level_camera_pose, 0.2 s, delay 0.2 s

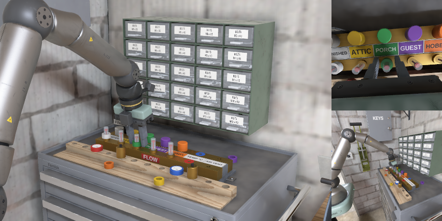R -85 442 1183, 12 98 18, 83 0 -56, 36. Camera 493, 0 28 96, 100 0 0
R479610546512598518583500444036

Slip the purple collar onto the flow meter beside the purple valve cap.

R479604544512598518583500444036
